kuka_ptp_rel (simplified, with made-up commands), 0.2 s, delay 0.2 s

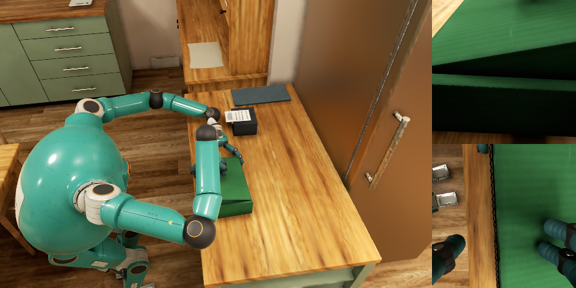R joints 101 71 -46 115 102 -101 81, 457 -168 965, 4 13 -99, 98 -18 2, 69, tips 0 -44 146, 12 44 147, -12 39 147. L joints 91 44 -58 80 131 -54 22, 542 -82 890, -18 -90 -41, -98 19 0, 126, tips 0 87 138, 12 -82 140, -12 -79 143. Torso joints 375. Base. Camera 227 -905 1898, 24 67 -71, 93 -36 -3

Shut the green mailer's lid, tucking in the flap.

R: PTP_REL {A1 -1.61, A2 0.19, A3 -0.31, A4 1.60, A5 -1.26, A6 1.28, A7 0.56}
R: GRIP(71.5)
L: PTP_REL {A1 0.01, A2 0.08, A3 -0.01, A4 0.21, A5 -0.04, A6 0.10, A7 0.10}
L: SET_middle({middle_x 0.0, middle_y 1.2, middle_z 0.4})
